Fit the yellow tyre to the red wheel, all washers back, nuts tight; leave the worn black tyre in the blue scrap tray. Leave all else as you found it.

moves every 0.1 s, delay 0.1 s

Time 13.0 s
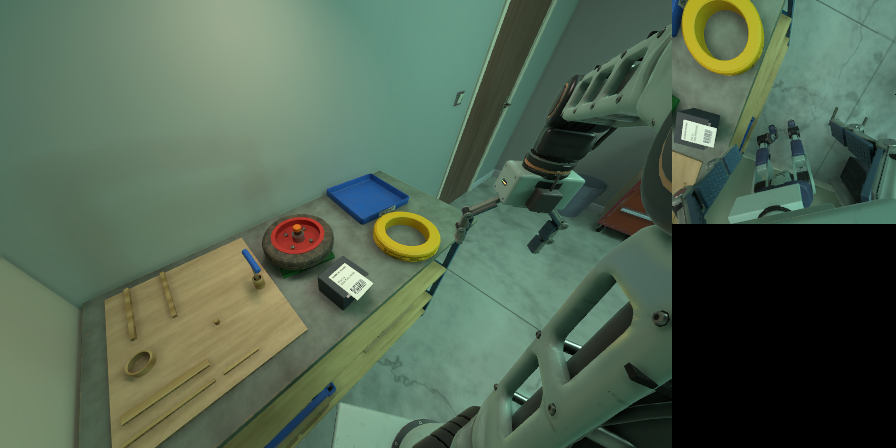C541 R587590340500600500598500480138e540504268

hold
R500497500
R500490500e500491500
R500482500e500482500
R500478500e500478500
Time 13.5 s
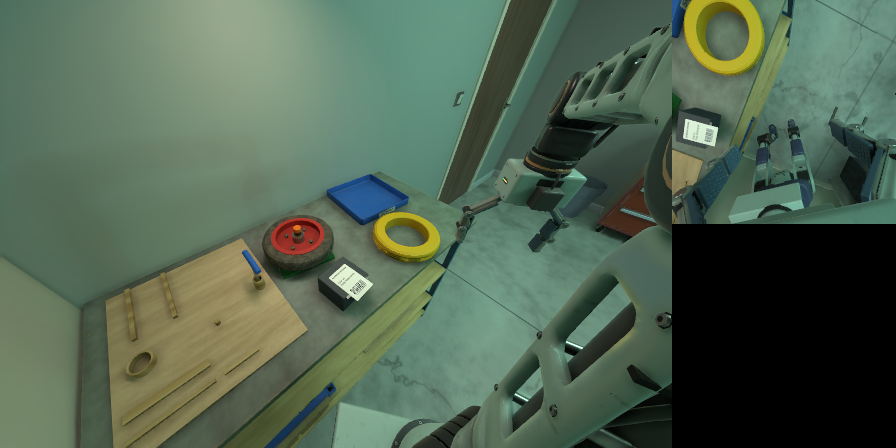C541 R587589340500600500598500480138e541505267

R500480500e500479500
R500484500e500481501
R500493500e500489501
hold
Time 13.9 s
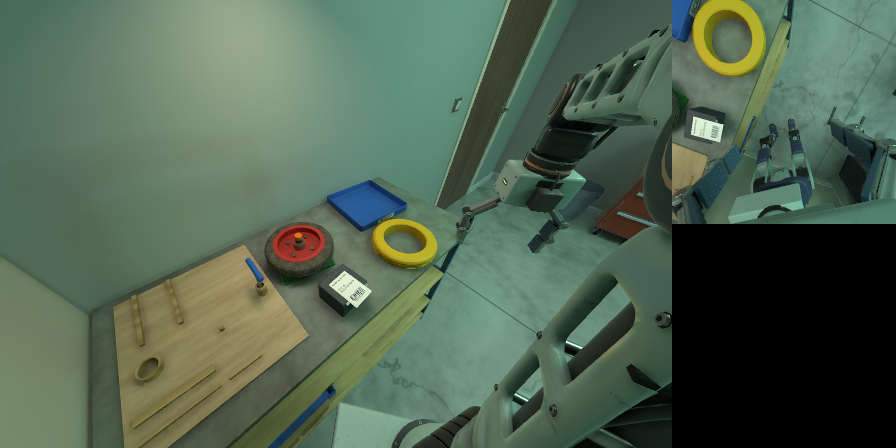C541 R587590340500600500598500480138e541504268

hold
hold
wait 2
B501498503
B503495509
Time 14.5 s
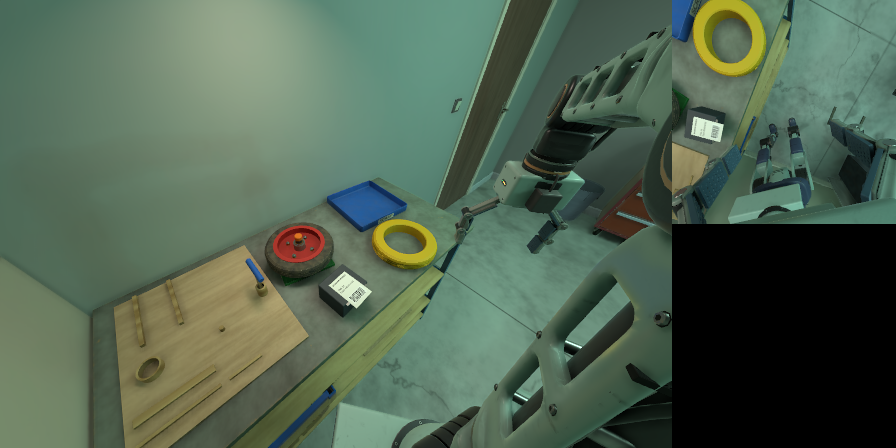C541 R587590340500600500598500480138e541504268

B506490516
B508486523
B510483530
B513479537
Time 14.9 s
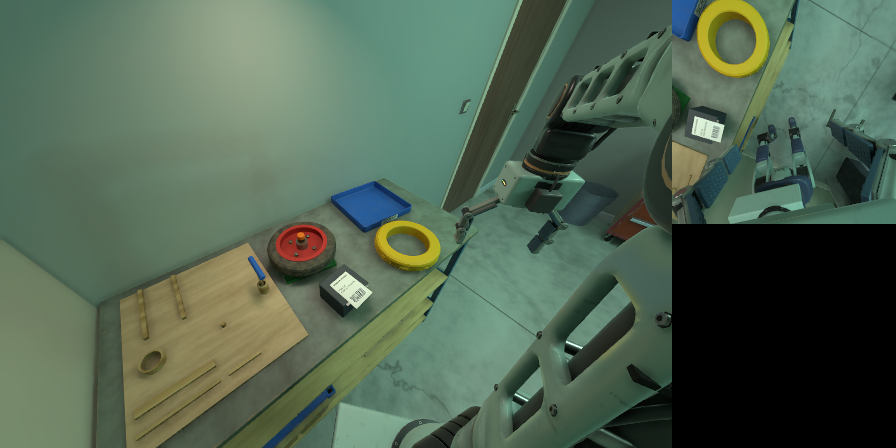C541 R587590340500600500598500480138e541504268

B515475542
B517472547
B519470552
B520468556
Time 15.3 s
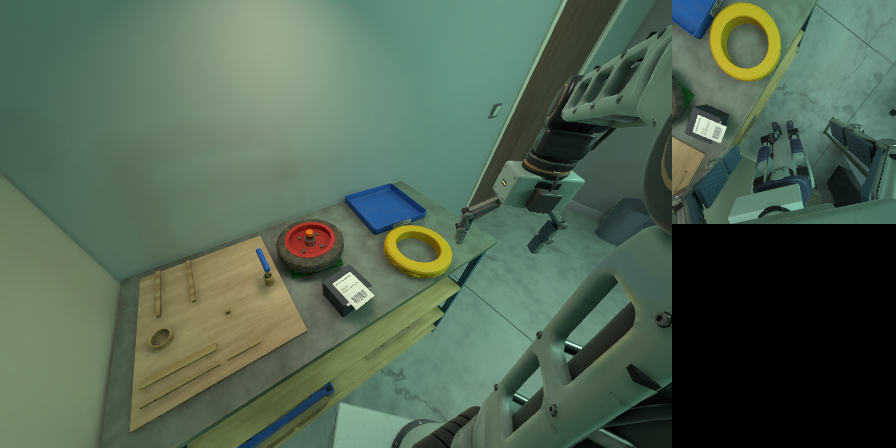C541 R587590340500600500598500480138e541504268

B522466559
B523465561
B523464563
B523464564
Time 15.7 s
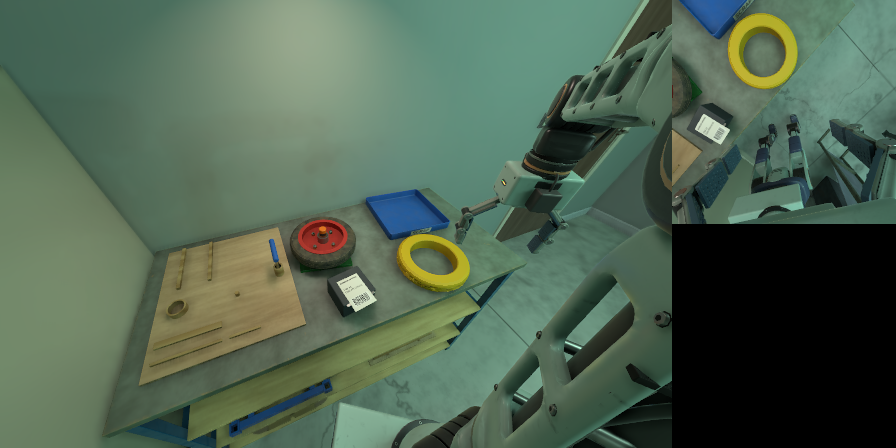C541 R587590340500600500598500480138e541504268

B524463565
B524463565
B523464563
B523465561
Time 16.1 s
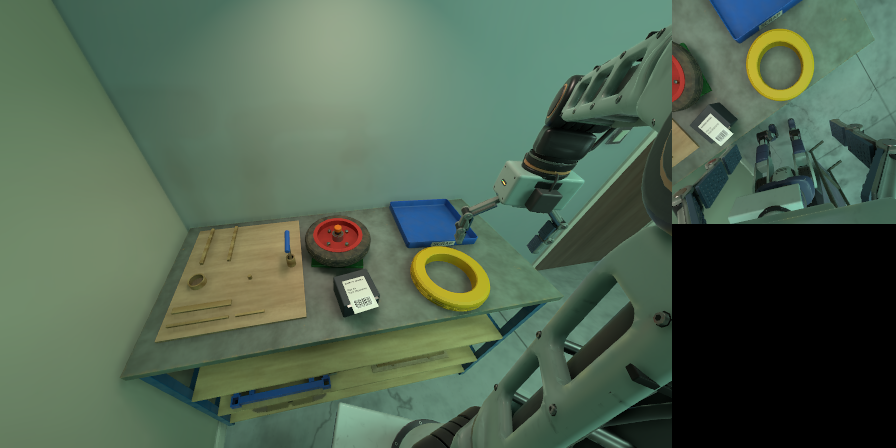C541 R587590340500600500598500480138e540504268

B522467558
B520469555
B518471551
B516474545
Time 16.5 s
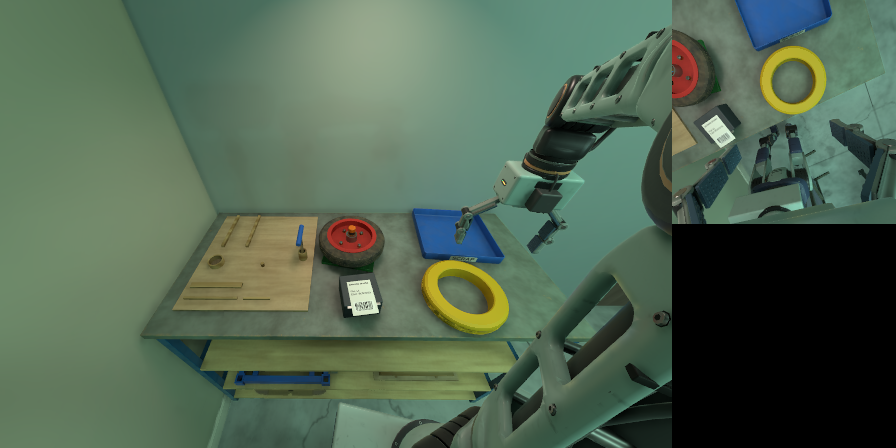C541 R587590340500600500598500480138e540504268

B514477539
B512480535
B510484528
B507488521
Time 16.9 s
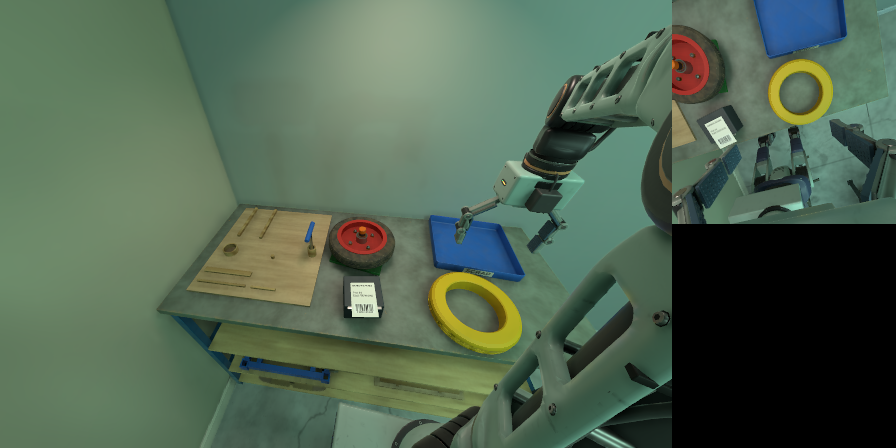C541 R587590340500600500598500480138e540504268

B504492514
B502496507
hold
hold
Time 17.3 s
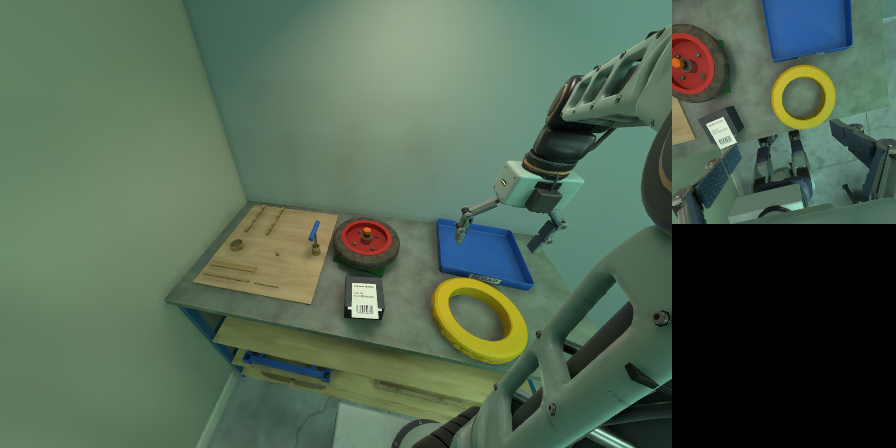C541 R587590340500600500598500480138e540504268

hold
hold
hold
R493499507500501500460
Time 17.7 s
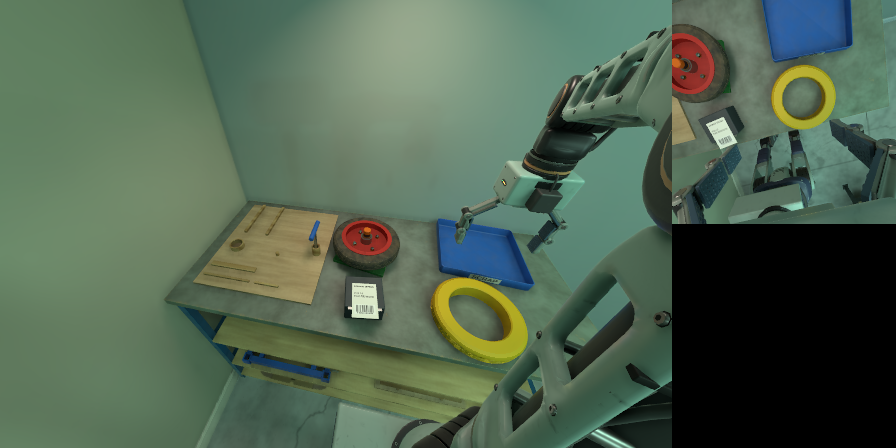C541 R587590340500600500598500480138e541504268

R485500514500501500460
R475509524500502500460
R468519530500503500460
R464524534500503500460
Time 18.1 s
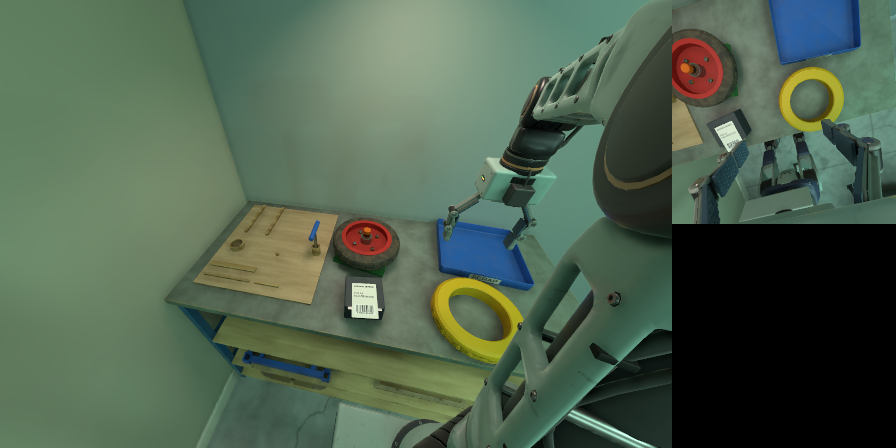C541 R580592347499600500597500477112e538504271

R463524534500503500460
R464524534501503500460
R464524534501503500460
R464524534501503500460
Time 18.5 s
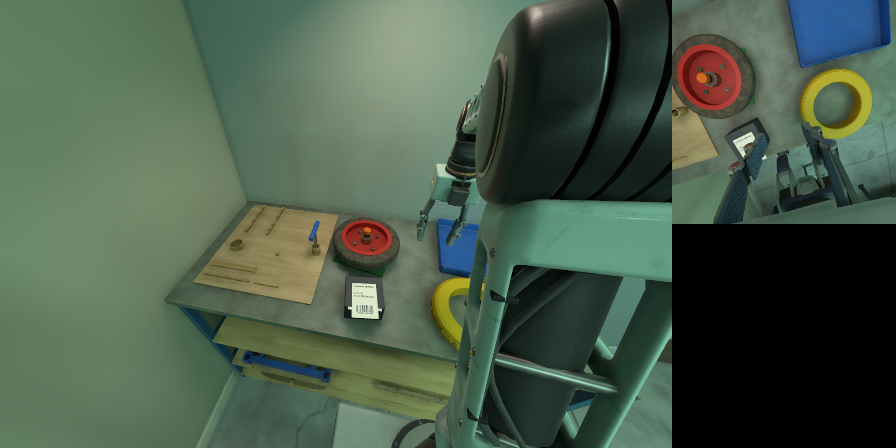C541 R564603362500600499596500473054e531508284

R464524534501503500500e479516529
R464524533501503500500e478518529
R465524533501503500500e480519528
R464524534501503500500e482521527
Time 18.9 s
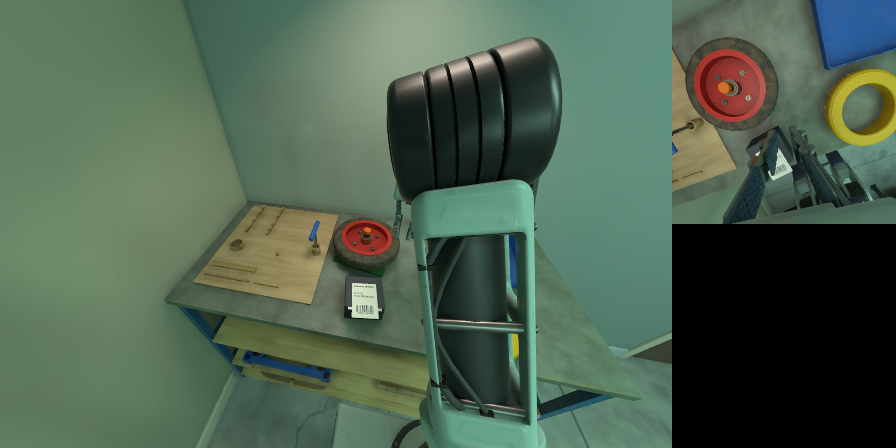C541 R549614377500600499595499468021e522515297

R464524534501503501500e483523527
R464524534501503501500
R466524532501502500500
R471525527501502500500
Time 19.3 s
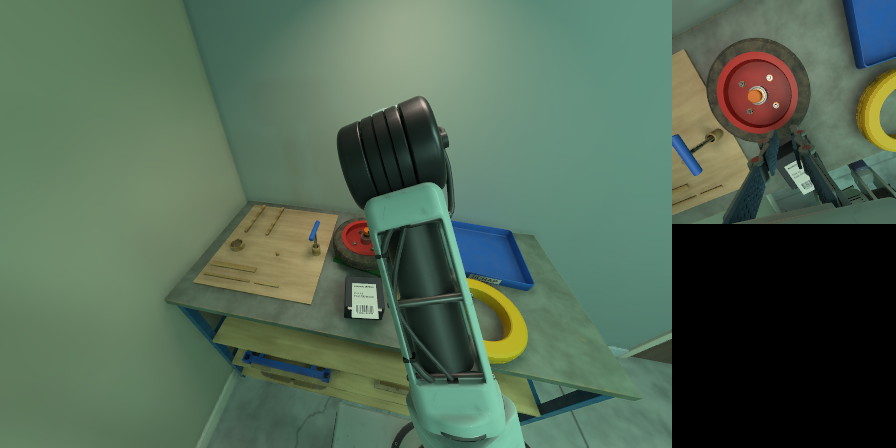C541 R533624391500600499593500464021e515525309

R478524521501503500500
R489517512
R497508504
R501501500501500501500
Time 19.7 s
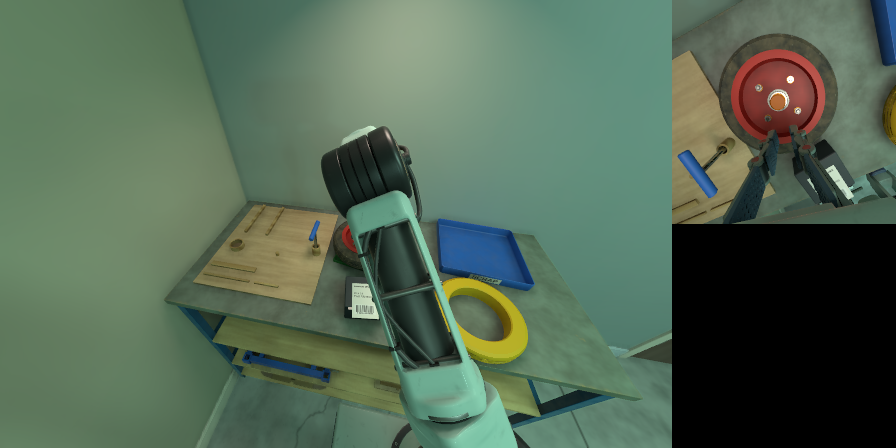C541 R525633399501600499592499461021e510535317

R501500500
hold
hold
hold
R500513497
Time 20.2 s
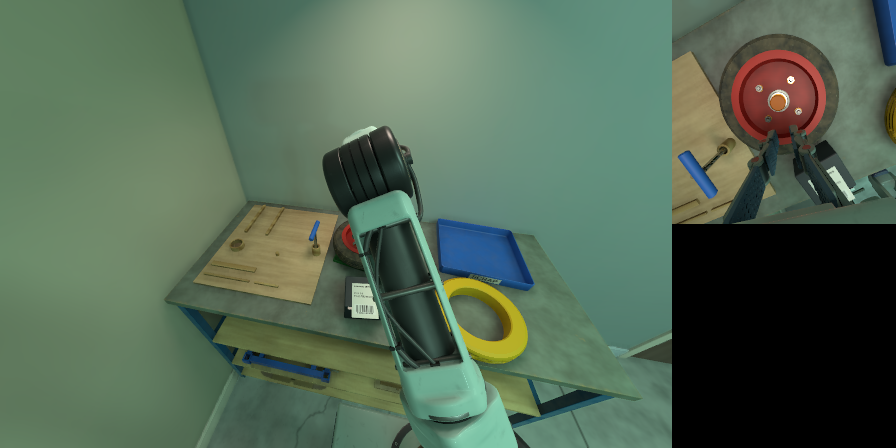C541 R525633399500600500592500461021e511535317

R499526494
R499531494
R499527495
R499521495
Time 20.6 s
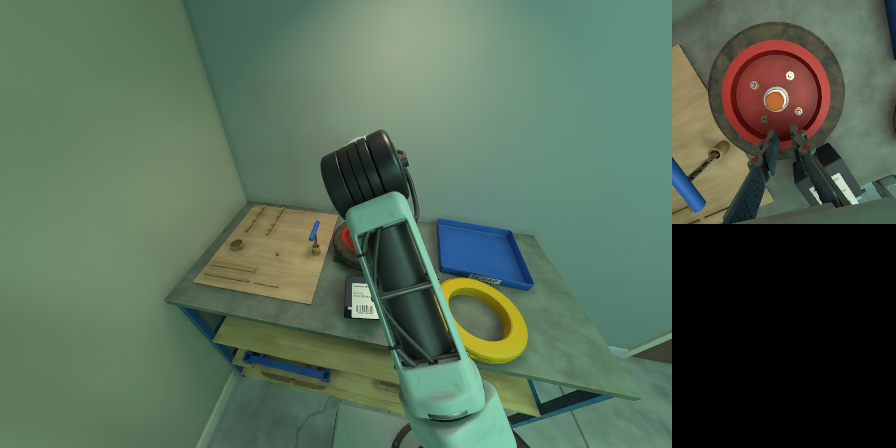C541 R525642397500600500592500461021e510536319

R498515493
R495507489e493498494
R493501485
R490499477
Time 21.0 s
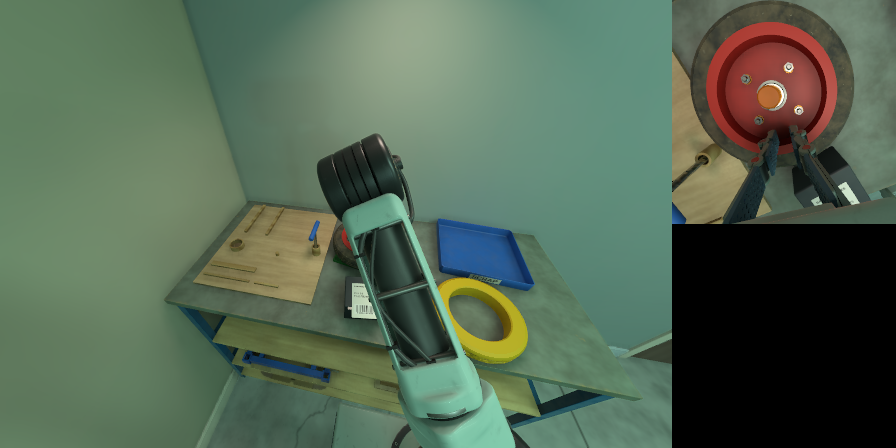C541 R524649395500600501592500461021e508537318

R486499468
R482499458
R480499452
R484500465
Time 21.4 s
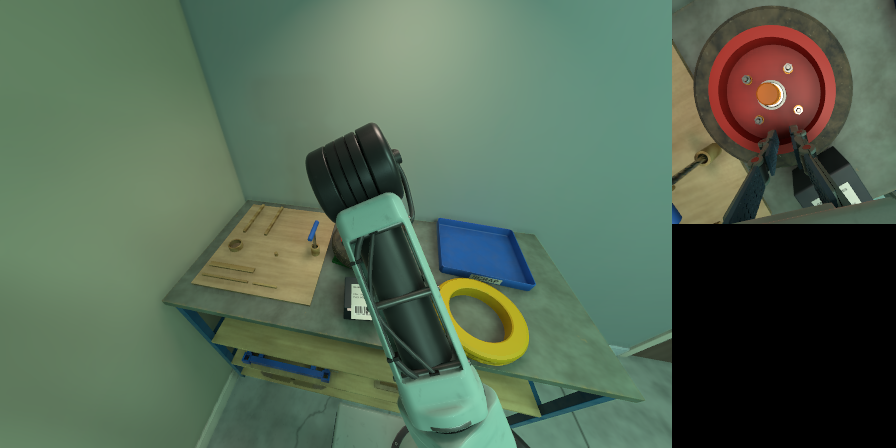C541 R522648389502600506592501461021e505532310

R493500488
R499501502
R501502506
R501501506
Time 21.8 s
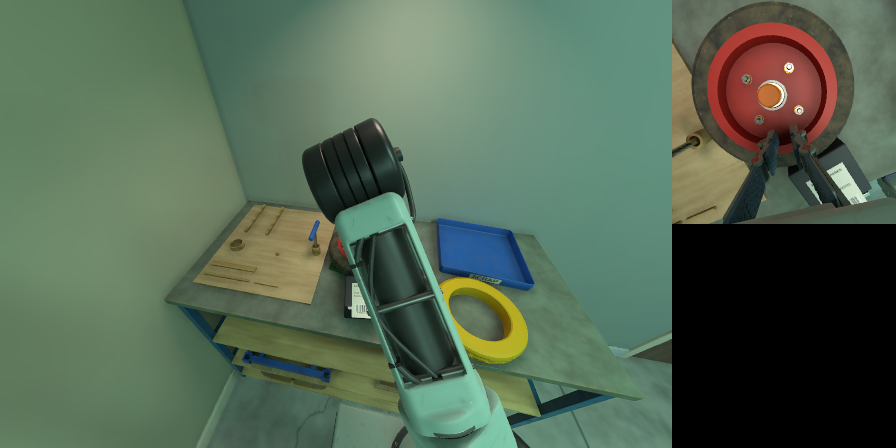C541 R520649385501600501592500461021e506531311

hold
hold
hold
R500491501500510500500
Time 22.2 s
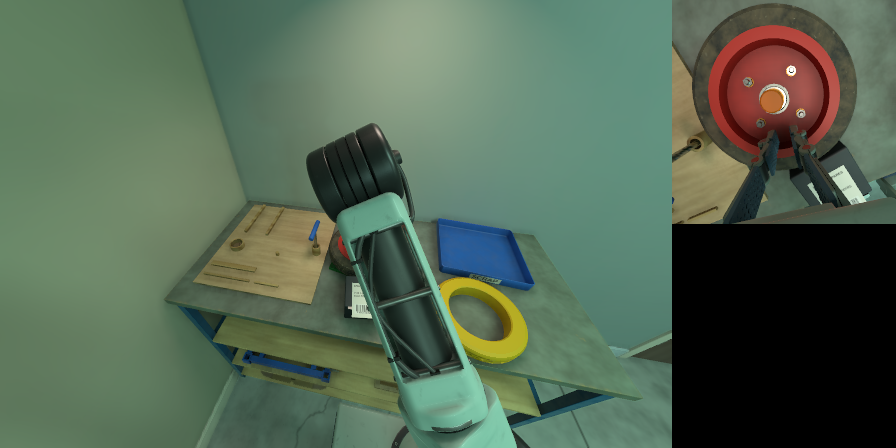C541 R521649387500600500592500461021e506533314

R500483501500522500500
R500482500500535500500e488499493
R501486499500544500500e485502494
R501489500500547500500e486504495
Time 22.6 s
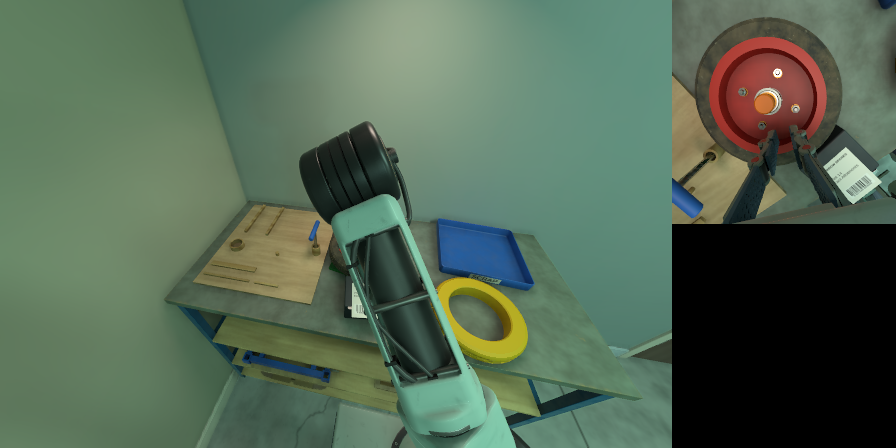C541 R521643387500600500576500435021e504532312

R503491501500548500500e488506497
R505493501500548500500e489507499
R508495502500549500500e490508501
R510497503501548500500e490510503
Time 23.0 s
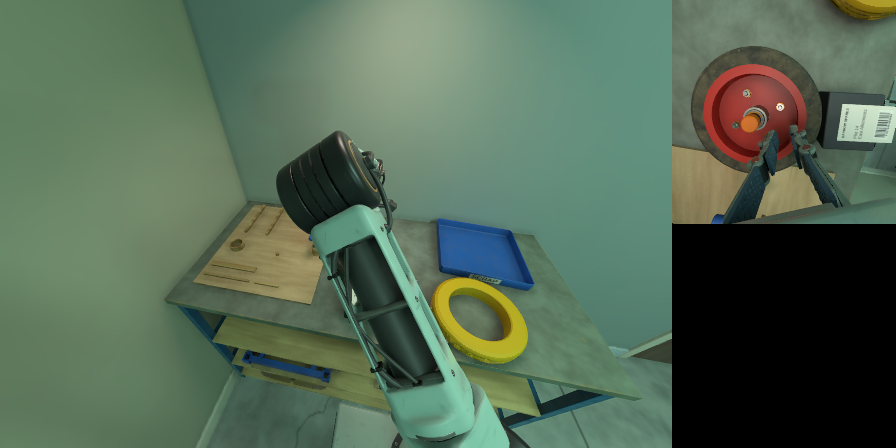C541 R522639387500600500515500401021e498534310

R511499503501548500500e491511505
R512500503500548500500e492512506
R513500503500549500500e493513507
R512502503500548501500e493514507
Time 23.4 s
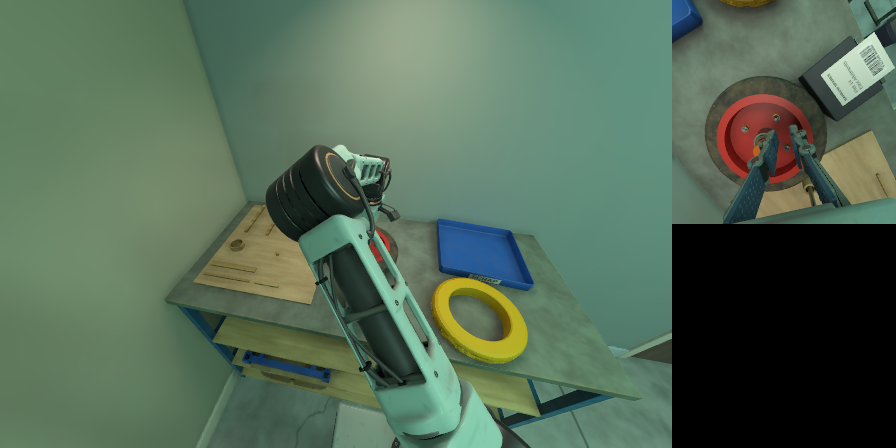C541 R527639388500600500445500416021e495539312

R509504502500548500500
R507507502500549500500
R504509501501545500500
R502506500500529500500
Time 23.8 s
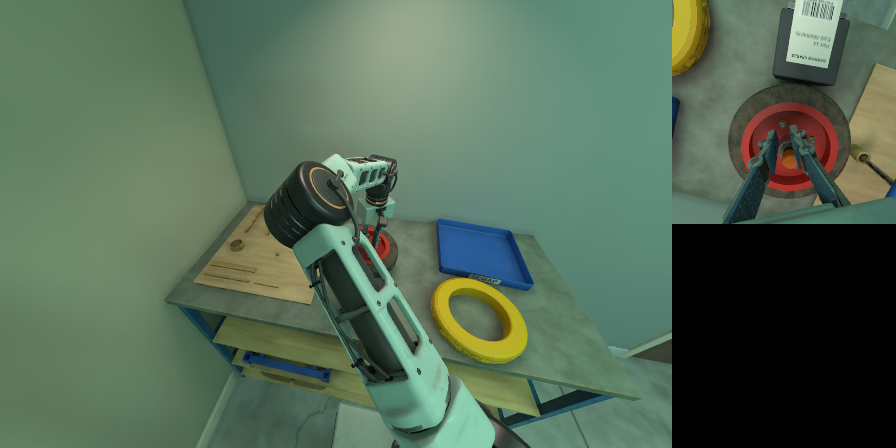C541 R531640390500600500403500474021e492546315

R500502500500512500500
hold
hold
hold
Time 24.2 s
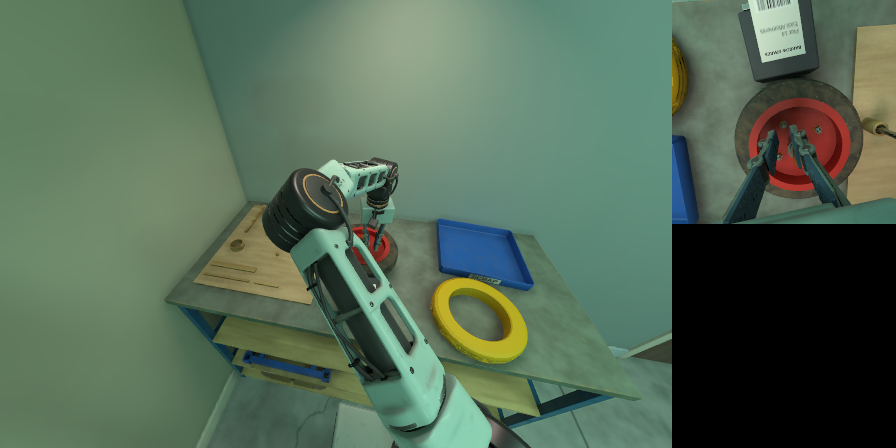C541 R531642390500600500400500501021e490548316

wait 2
R500507499500516500496
R500515498500531500500e490516502
R499520498500529500500
R499520499500521500500
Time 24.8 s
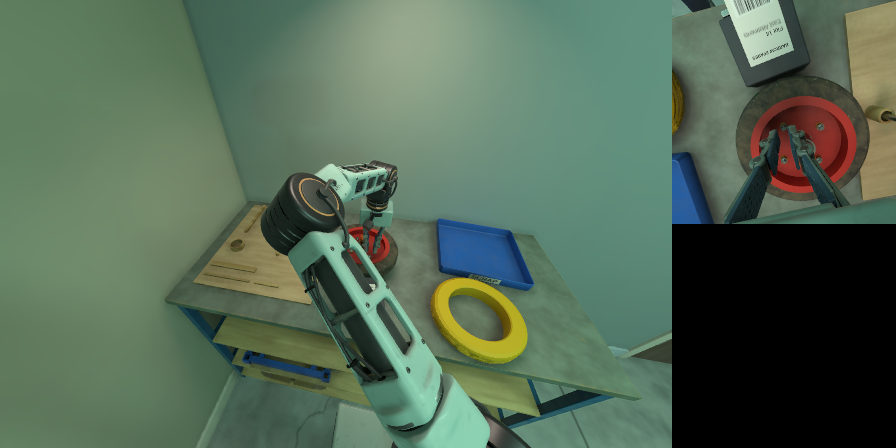C541 R531645389500600500403500523017e488551317

R501516499500511500500
R501511499
R500505500
R500502500500500500482
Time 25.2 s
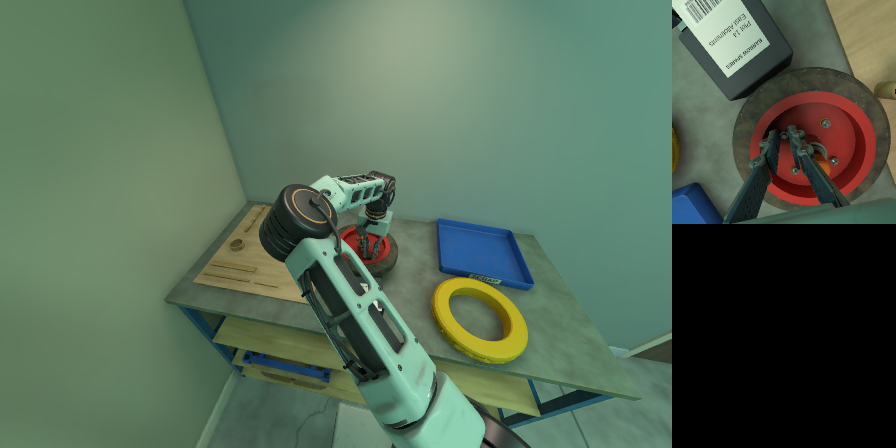C541 R531652389500600500409500542017e487555318

R500501500
hold
hold
hold
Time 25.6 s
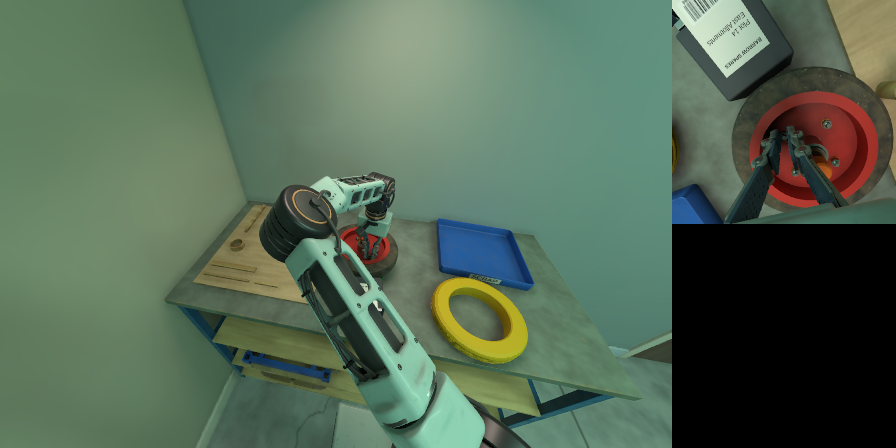C541 R531652389500600500409500542012e487555318

hold
hold
hold
R500500500500485500500
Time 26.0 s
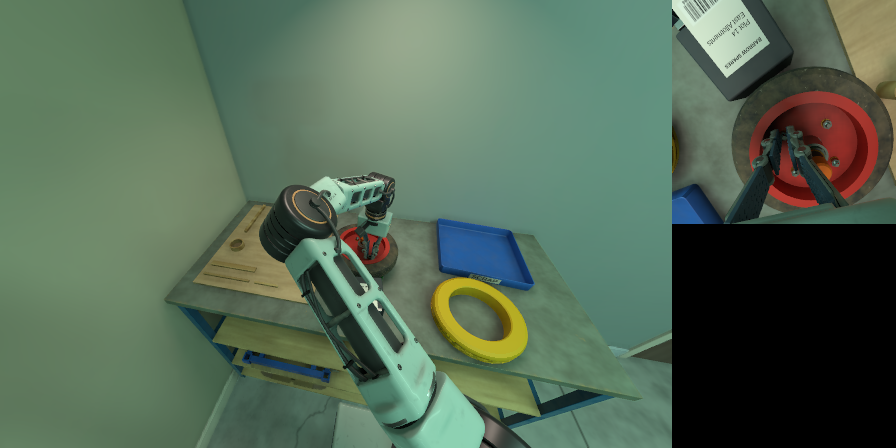C541 R531652389500600500409500542012e487555318

R500500500500470500500
R500500500500465500500e504493499
R499500500500468500500
R499500500500479500500
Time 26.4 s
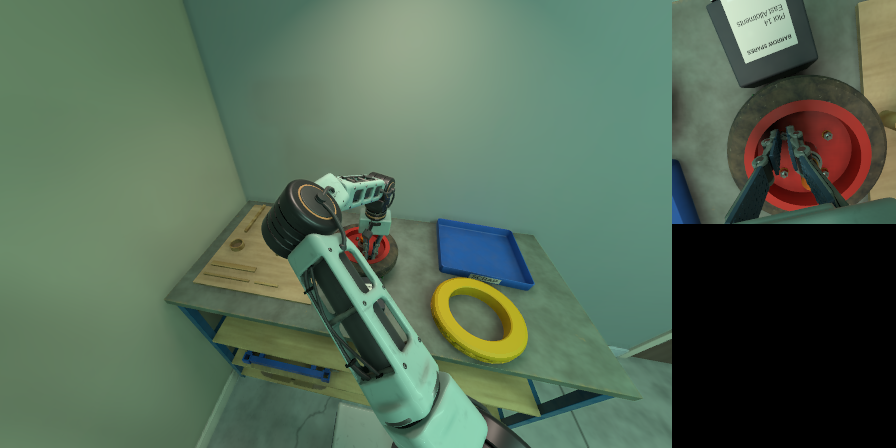C541 R531652389500600500400500509012e488553318

hold
hold
hold
R499500500500478500500
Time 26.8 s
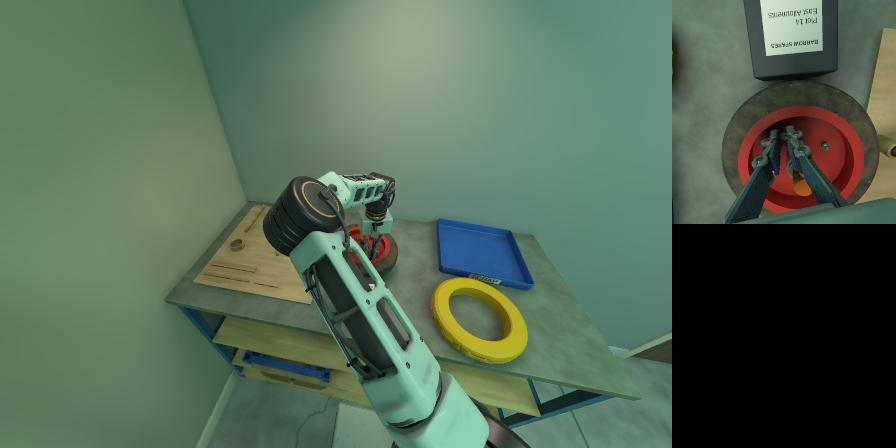C541 R531652389500600500400500490012e489552318

R499500500500455500500
R499500500500447500500e511488500
R499500500500446500500
R499500500500447500500
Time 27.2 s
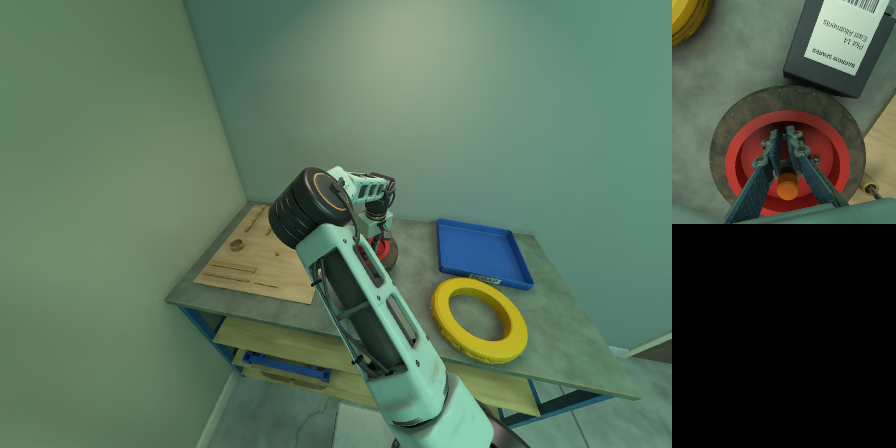C541 R531652389500600500419500441012e492548318

R499500500500446499500
R499500500499445499500e513489500
R499500500499445500500
R499500499499446500500
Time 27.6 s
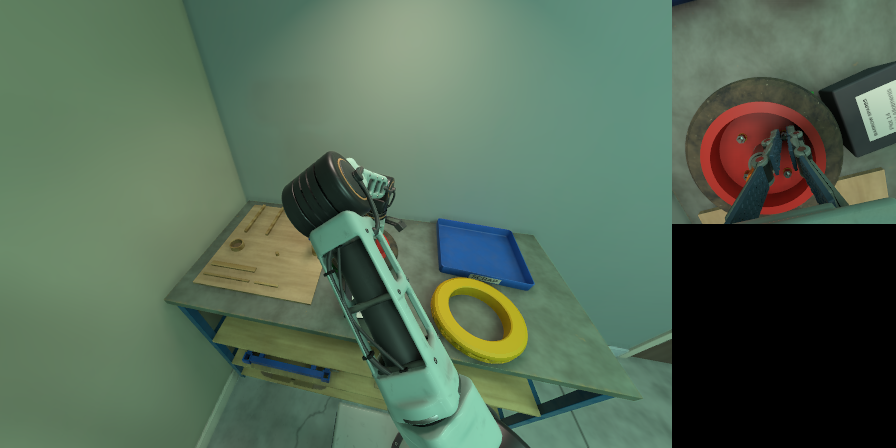C541 R531652389501600500486500401012e498542318

R499500499499446500500e515489500
R499500499499446500500
R499500499499445500500
R499500499499446500500
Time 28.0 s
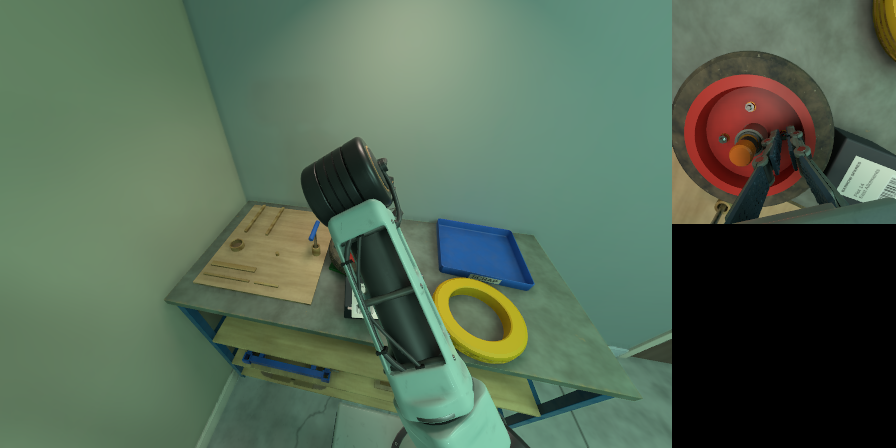C541 R532652389501600501562500422012e505537317

R499501499499446500500e515493501
R499501498499446500500
R500501498499446499500
R500501498499446499500
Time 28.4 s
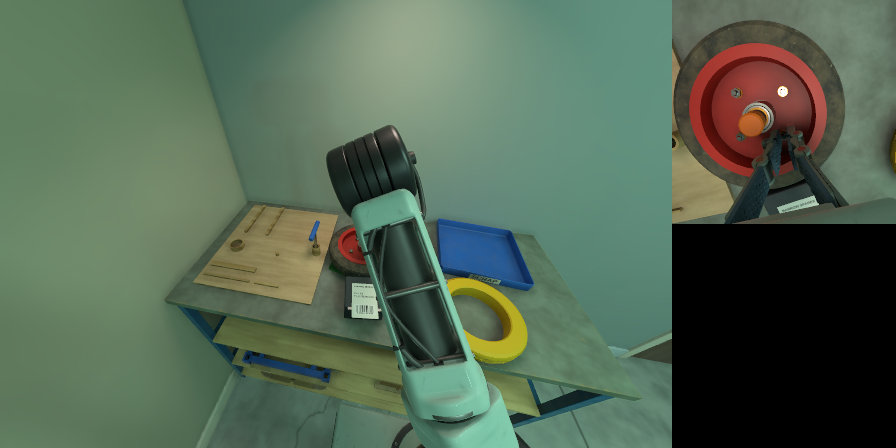C541 R531652389500600501600500491012e513534318

R500501498499446499500
R500501498499446499500e515497501
R500501499499445499500
R501501499499447499500
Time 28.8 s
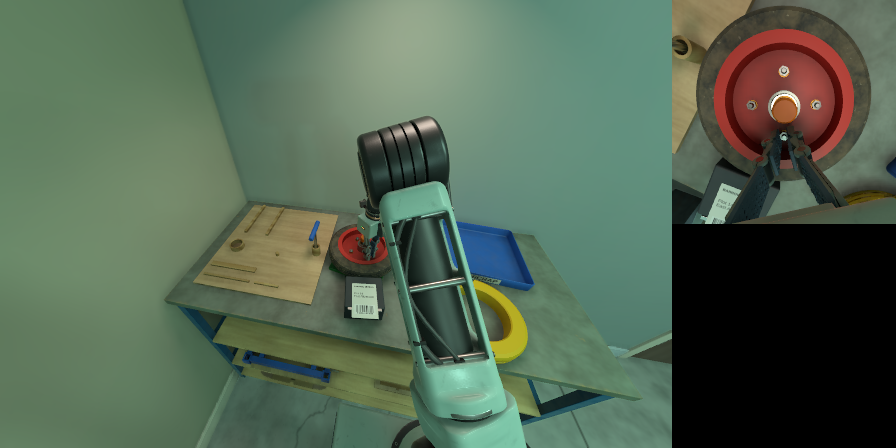C541 R531652389500600501575499566012e520531318

R501501499499447499500
R501501499499445499500e515498501
R501501499499446499500
R501501499499447499500
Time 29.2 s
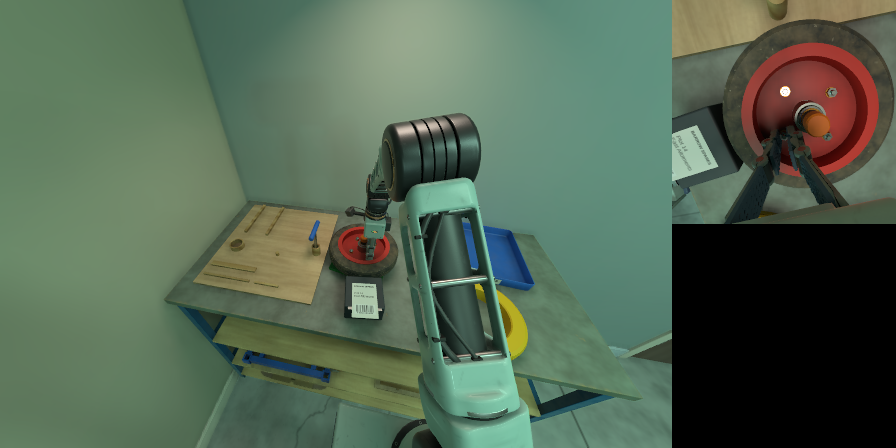C541 R531652389500600501503499600012e528530318

R501501500499447500500
R501501500500446500500
R501501500500445500500e514500501
R501501500500446499500
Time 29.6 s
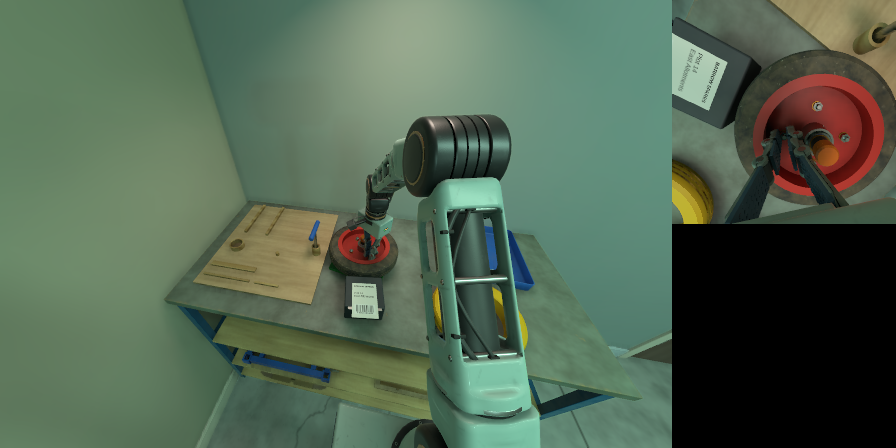C541 R531652389500600500430500572012e536529318

R501501500500450499500
R500501500500469500500e515502502
hold
R500501501500498500500
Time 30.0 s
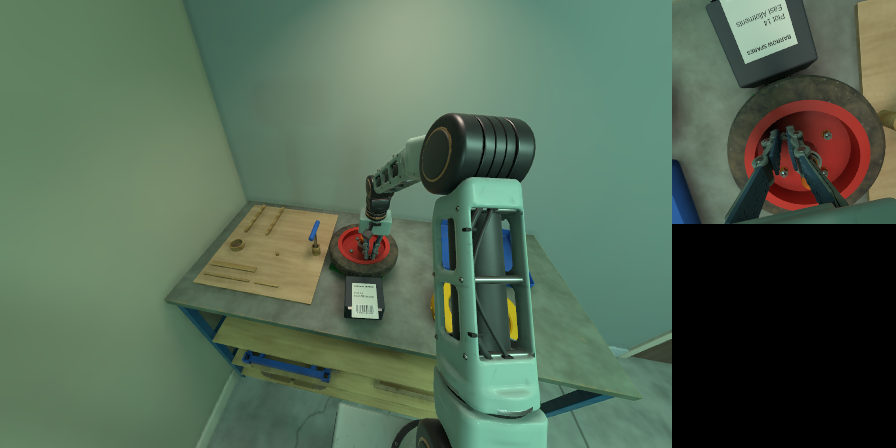C541 R531652389500600501401500513012e541529318

hold
hold
R500501500500502500510
R500501500500507500507
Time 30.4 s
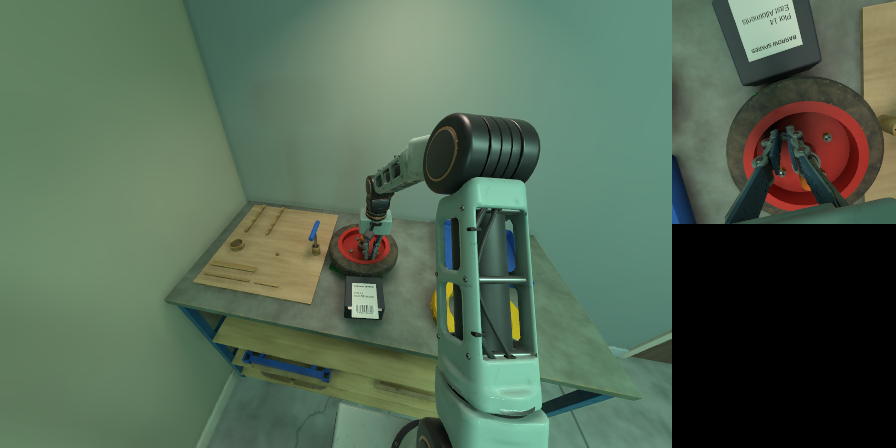C541 R531652389500600501401500511012e542529319

R500501500500525500500
R500500500500544500500
R500500500500554500500
R500500500500555501500
